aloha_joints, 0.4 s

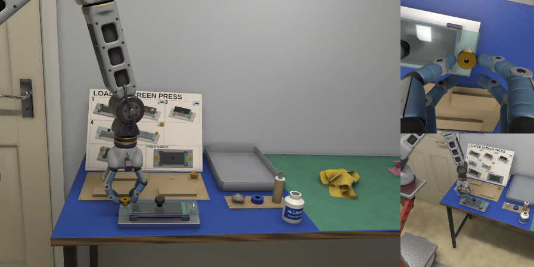R joints 68 40 124 1 16 -169, 406 -413 61, 0 1 -100, -18 98 1, 30, tips 19 -23 146, 18 23 146, -18 23 147, -18 -23 147. Torso joints 487. Base. Camera -488 -453 540, 94 -17 -31, -15 -99 8
[1.193, 0.707, 2.159, 0.011, 0.284, -2.954, 0.24, 0.019, -0.023, 0.146, 0.018, 0.023, 0.146, -0.018, 0.023, 0.147, -0.018, -0.023, 0.147, 0.487, 0.000, 0.000, 0.000]

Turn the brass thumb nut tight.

[1.199, 0.712, 2.141, 0.021, 0.296, -2.623, 0.06, 0.019, -0.017, 0.146, 0.018, 0.017, 0.146, -0.018, 0.014, 0.146, -0.018, -0.015, 0.146, 0.487, 0.000, 0.000, 0.000]
